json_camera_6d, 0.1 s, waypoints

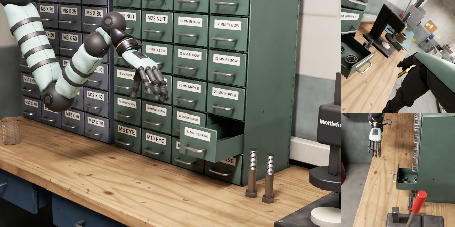R -64 -51 1630, 3 99 13, 77 6 -63, 96, tips 15 -12 123, 26 105 124, 5 106 125, -16 106 122, -40 102 103. Camera 648, 1 -97 -24
{"arm": {"position": [-0.064, -0.051, 1.630], "rotation": [0.634, -0.117, 0.765, 0.773, 0.062, -0.631], "gripper": 0.096, "thumb": [0.015, -0.012, 0.123], "index": [0.026, 0.105, 0.124], "middle": [0.005, 0.106, 0.125], "ring": [-0.016, 0.106, 0.122], "little": [-0.040, 0.102, 0.103]}}

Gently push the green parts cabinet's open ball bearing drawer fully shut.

{"arm": {"position": [-0.036, -0.003, 1.629], "rotation": [0.496, -0.122, 0.860, 0.849, -0.139, -0.510], "gripper": 0.096, "thumb": [0.015, -0.012, 0.123], "index": [0.026, 0.105, 0.124], "middle": [0.005, 0.106, 0.125], "ring": [-0.016, 0.106, 0.122], "little": [-0.040, 0.102, 0.103]}}
